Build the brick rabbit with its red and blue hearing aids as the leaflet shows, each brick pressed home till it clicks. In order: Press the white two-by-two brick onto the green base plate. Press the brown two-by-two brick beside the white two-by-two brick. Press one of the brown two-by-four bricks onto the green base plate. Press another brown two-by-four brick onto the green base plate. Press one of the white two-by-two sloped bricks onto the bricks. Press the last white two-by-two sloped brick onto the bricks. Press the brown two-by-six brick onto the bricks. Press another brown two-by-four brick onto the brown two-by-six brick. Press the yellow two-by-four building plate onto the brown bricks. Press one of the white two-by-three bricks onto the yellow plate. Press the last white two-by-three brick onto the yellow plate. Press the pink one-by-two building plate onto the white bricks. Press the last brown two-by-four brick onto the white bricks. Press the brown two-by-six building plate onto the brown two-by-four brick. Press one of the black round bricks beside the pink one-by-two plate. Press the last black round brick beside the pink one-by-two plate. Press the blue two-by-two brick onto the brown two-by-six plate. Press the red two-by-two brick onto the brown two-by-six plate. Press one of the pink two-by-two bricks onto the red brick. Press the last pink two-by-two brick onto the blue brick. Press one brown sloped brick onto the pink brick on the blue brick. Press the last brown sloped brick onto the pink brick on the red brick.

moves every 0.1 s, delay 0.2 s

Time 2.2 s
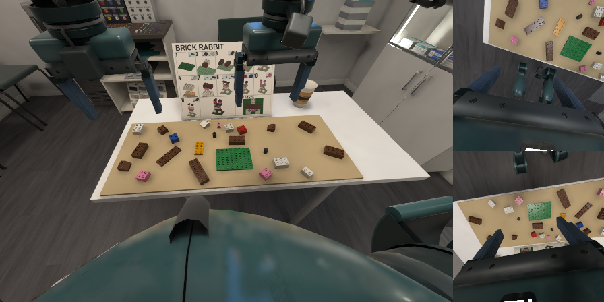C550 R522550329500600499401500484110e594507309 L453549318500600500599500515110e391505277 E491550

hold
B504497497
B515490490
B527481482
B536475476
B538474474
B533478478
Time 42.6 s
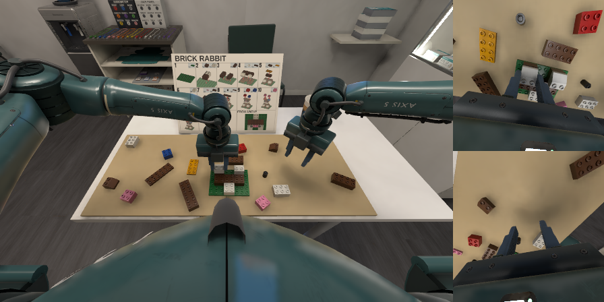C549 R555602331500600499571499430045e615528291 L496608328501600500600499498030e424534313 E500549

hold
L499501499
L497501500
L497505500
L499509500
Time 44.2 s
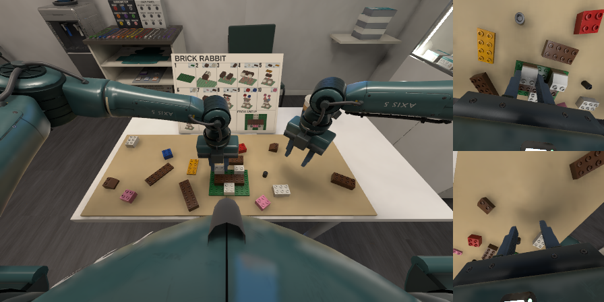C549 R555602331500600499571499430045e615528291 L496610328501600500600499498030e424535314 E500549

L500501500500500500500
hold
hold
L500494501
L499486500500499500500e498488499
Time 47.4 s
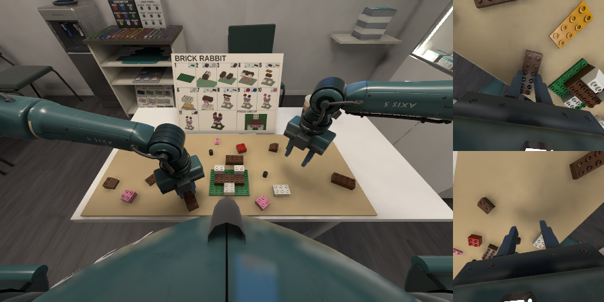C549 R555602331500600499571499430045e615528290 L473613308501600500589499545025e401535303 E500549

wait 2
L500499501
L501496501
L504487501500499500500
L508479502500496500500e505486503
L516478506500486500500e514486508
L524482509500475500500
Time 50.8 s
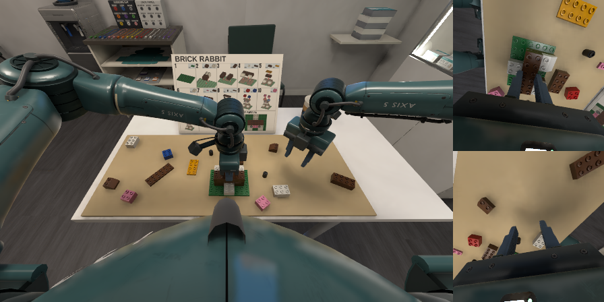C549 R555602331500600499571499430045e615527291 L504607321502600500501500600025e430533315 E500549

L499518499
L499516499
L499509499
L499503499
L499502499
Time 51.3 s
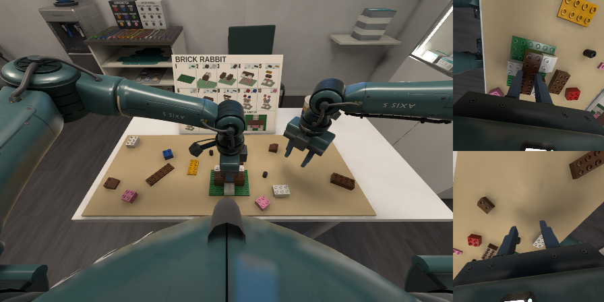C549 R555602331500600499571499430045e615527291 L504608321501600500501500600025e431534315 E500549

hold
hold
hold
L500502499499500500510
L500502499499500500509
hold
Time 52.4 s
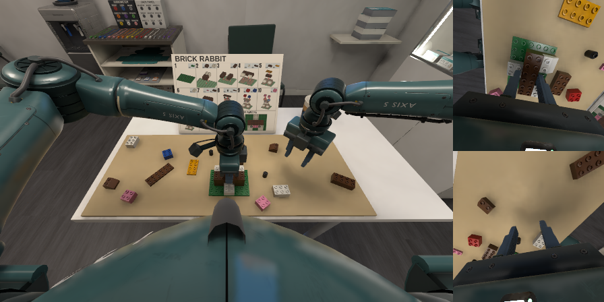C549 R555602331500600499571499430045e615527291 L504608320501600499501501600034e430534315 E500549

L502481509
L506481523500501500500
L509486537500502500506
L510498542
L510510539500502500500
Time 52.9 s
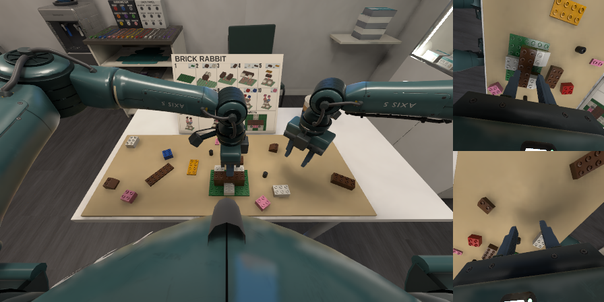C549 R555602331500600499571499430045e615527291 L506601327501600499502500600034e433531315 E500549

L507519527
L503523515
L501519506501501500500
L501513502
hold
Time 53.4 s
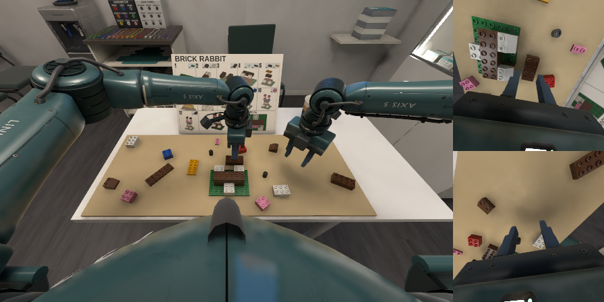C549 R555602331500600499571499430045e615527291 L509607342501600499505501600040e440537316 E500549

L500502500
hold
hold
L499506500500499500500
L499512500
L499512500
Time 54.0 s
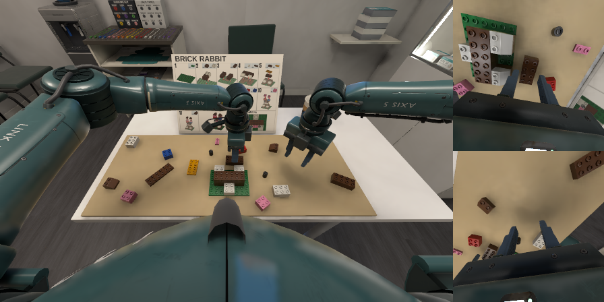C549 R555602331500600499571499430045e615527291 L509610342501600500505500600040e440538316 E500549

L500507500
L500503500
hold
hold
L500500500500500500460
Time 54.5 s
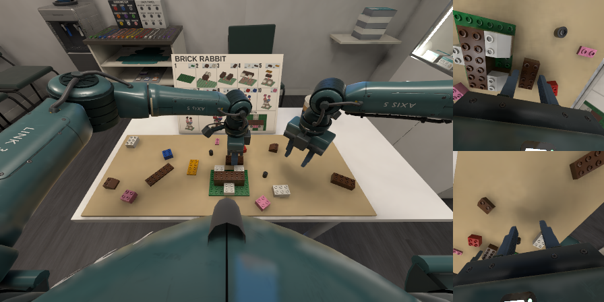C549 R555602331500600499571499430045e615527291 L509614342501600500505500600040e440540316 E500549

hold
hold
hold
hold
hold
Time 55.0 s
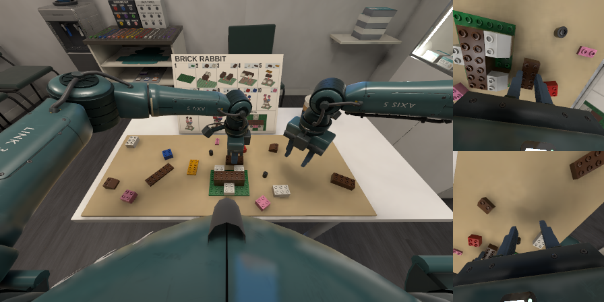C549 R555602331500600499571499430045e615527291 L509614342501600500505500600025e440540316 E500549

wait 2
L500495500
L500489500
L500477499
L499468497500499500500
L497464490
L495466479500499500500
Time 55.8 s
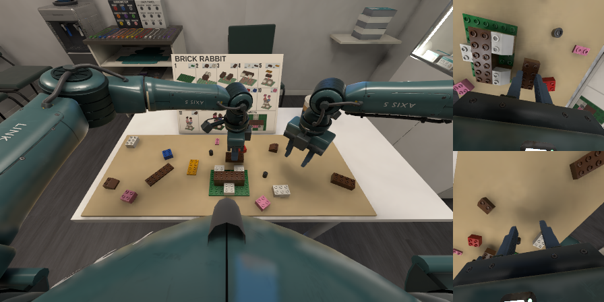C549 R555602331500600499571499430045e615527290 L509605341501600500504500600025e439535316 E500549

L492477467500498500500e484482497
L491491459e482486496
L491503461499499500500
L493509470499499501500
L496511483
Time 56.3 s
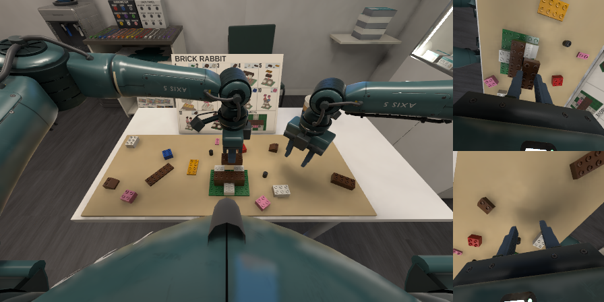C549 R555602331500600499571499430045e615527291 L505596325502600500502500600025e431527314 E500549

L498510494
L499506499
hold
hold
L500505500
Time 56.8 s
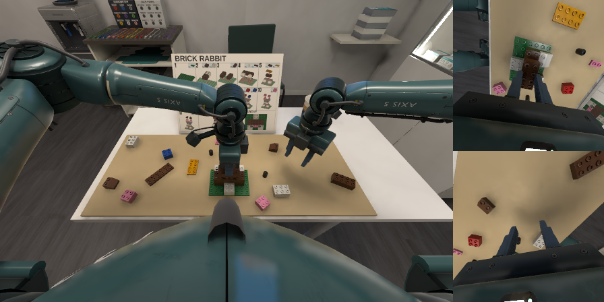C549 R555602331500600499571499430045e615527290 L504599320501600499501501600025e430529314 E500549

L500509500
L502507499
L504502500
L503501501
L501500502500500499500
L499500501
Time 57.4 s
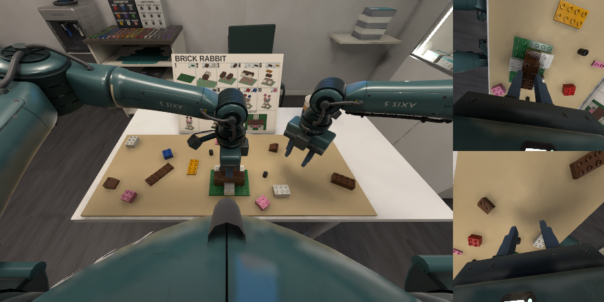C549 R555602331500600499571499430045e615527291 L504602320500600500501500600025e431530315 E500549

L497501500
L497505499
L499510499
L500513499
L500515499
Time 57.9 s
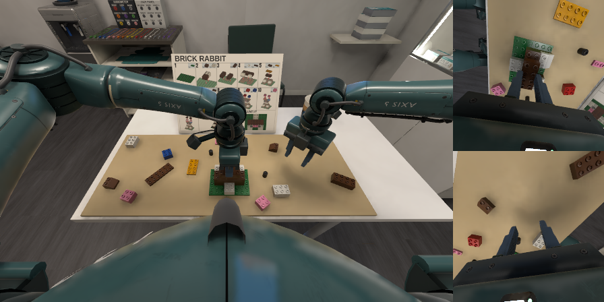C549 R555602331500600499571499430045e615527291 L504602321502600500501500600025e430530315 E500549

L499514499
L499513499
L499508499
L499503499
L499502499
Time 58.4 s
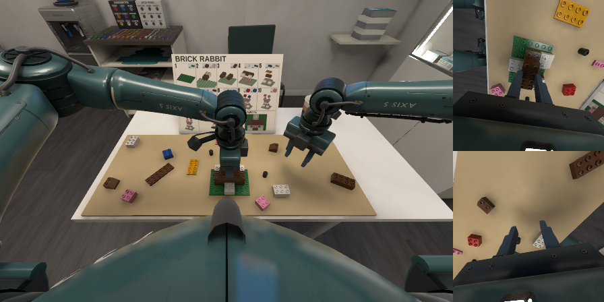C549 R555602331500600499571499430045e615527291 L504602321501600500501500600025e430531315 E500549

hold
hold
hold
L499502499499500501510
L499502499499500501509
hold
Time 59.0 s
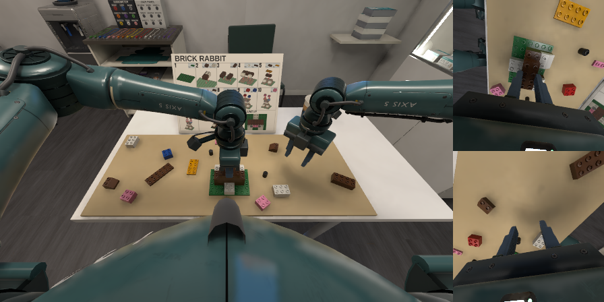C549 R555602331500600499571499430045e615527290 L504602321501600500501500600025e430531315 E500549

hold
hold
L501498500
L499495501
L492487504
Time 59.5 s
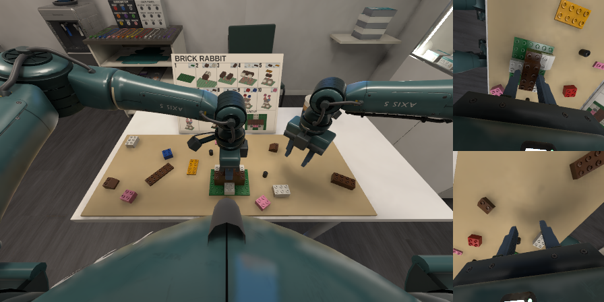C549 R555602331500600499571499430045e615527290 L504603320501600499501501600034e430531315 E500549

L483483508
L469492515500501499500
L457505521500502499538
L451513523500502500500
L452515523500502501500
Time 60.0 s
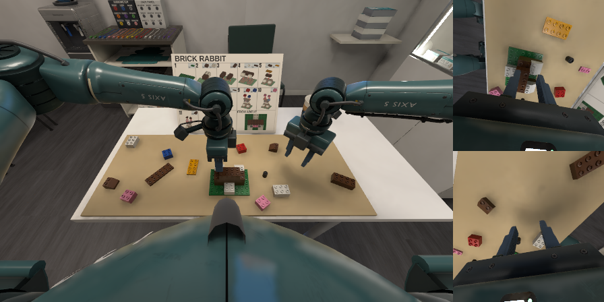C549 R555602331500600499571499430045e615527290 L492599326502600500502500600034e418529311 E500549

L458517521
L466519516500501500500e480505490
L480517509500501500500e490506495
L492512504e498504499
Le500502500
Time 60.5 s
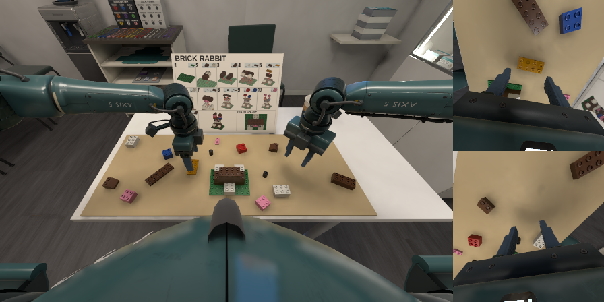C549 R555602331500600499571499430045e615527290 L472608336501600500505500600072e406533306 E500549

L500502500
hold
hold
L501506500
L501512500
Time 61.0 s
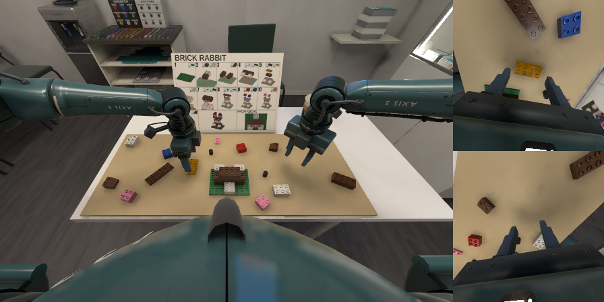C549 R555601331500600499571499430045e615527290 L472609336501600500505500600072e405533306 E500549

L500516499
L500515500
L501511500
L501507500
L500503500
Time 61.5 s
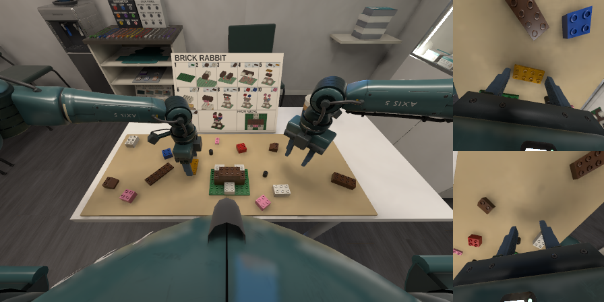C549 R555601331500600499571499430045e615527290 L472615336501600500505500600072e407537306 E500549

hold
L500500500500500500460
L500500500500500500460
L500500500500500500460
L500500500500500500460
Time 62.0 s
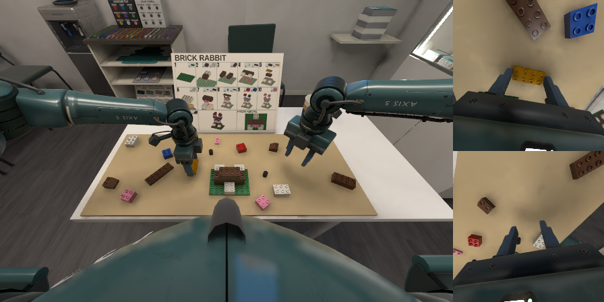C549 R555601331500600499571499430045e615527290 L472616336501600500505500600057e407537307 E500549

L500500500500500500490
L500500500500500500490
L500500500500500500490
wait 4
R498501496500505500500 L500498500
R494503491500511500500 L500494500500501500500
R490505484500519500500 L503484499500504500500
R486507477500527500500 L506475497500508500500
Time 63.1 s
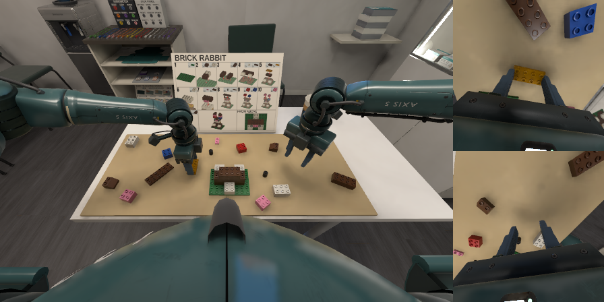C549 R554602329500600499566499425045e615527290 L472615336501600500506500600057e406537306 E500549

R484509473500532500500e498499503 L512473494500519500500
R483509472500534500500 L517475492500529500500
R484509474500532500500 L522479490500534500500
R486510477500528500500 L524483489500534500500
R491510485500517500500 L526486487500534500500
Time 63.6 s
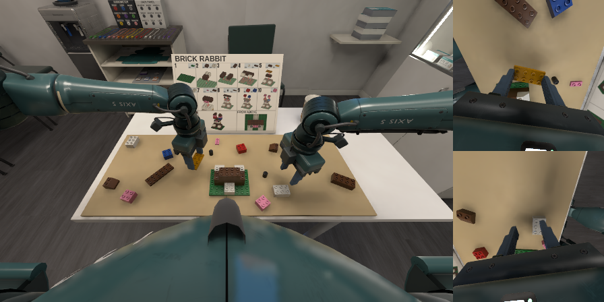C549 R546607316500600499517499401045e614528292 L479603333501600500543500590057e410531308 E500549

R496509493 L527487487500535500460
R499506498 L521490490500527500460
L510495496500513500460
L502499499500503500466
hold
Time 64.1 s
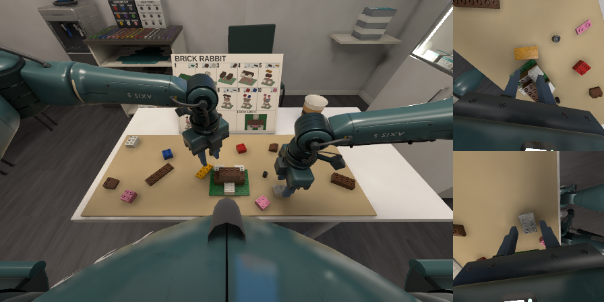C549 R544610312500600499502499400045e612530294 L490597327501600500581499559024e417529311 E500549

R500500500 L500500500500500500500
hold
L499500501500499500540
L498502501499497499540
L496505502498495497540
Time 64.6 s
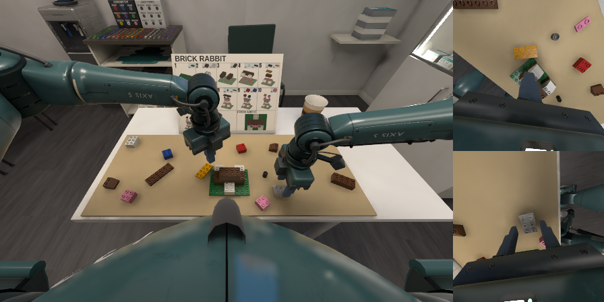C549 R544610312500600499502499400045e612530294 L490597327501600500581499559000e417529311 E500549

L492509504496491495540
L488512507495487494540
L486514508494485493540
L486514508494485493535
L488514506494486494500
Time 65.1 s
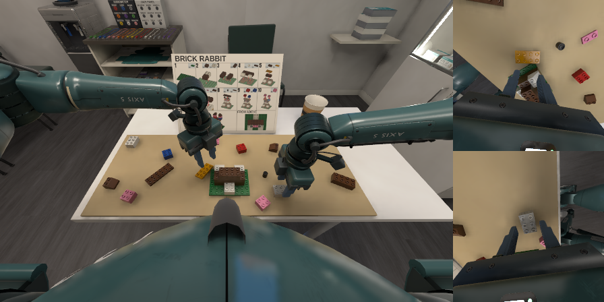C549 R544610312500600499502499400045e612530294 L485602330510599494569498573045e410534308 E500549

L490514505494489496500
L494512503497494498500
L498509501499498499500
L499505500
hold
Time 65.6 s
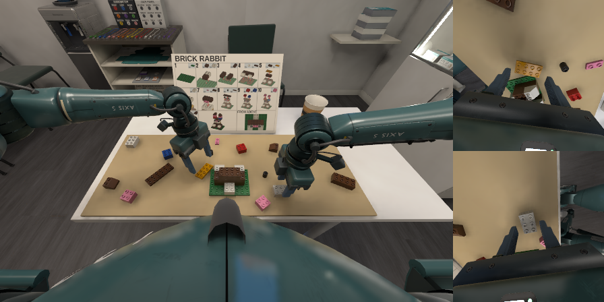C549 R544610312500600499502499400045e612530294 L481609332518598488556499583071e405539306 E500549

hold
L501501500
L502505499
L503511498
L503514498
L503513499
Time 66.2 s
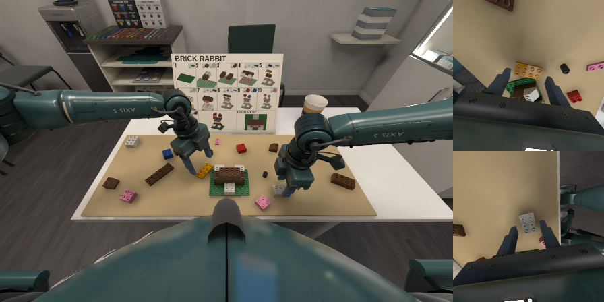C549 R544610312500600499502499400045e612530294 L482611332518598488556500583071e406541306 E500549

L502510499
L501506499
hold
L500501500
L500500500500501500460
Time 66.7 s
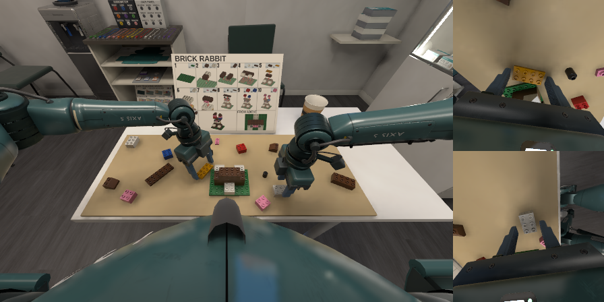C549 R544610312500600499502499400045e612530294 L483616331518598488556500583071e407543306 E500549

L500500500500501500460
L500500500500500500460
L500500500500499500460
L500500500500500500490
L500500500500500500490
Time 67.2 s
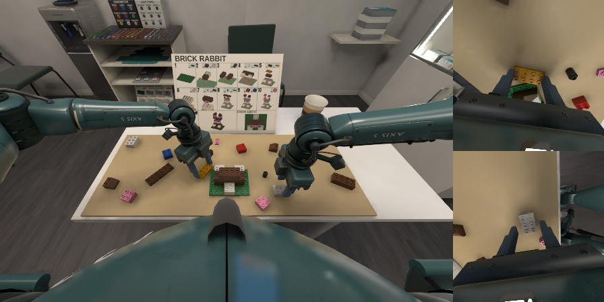C549 R544610312500600499502499400045e612530294 L483616331518598488556500583057e407543306 E500549

L500500500500500500490
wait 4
L500494500
L500487500501501500500
L501477500502507501500
L502470499504514501500
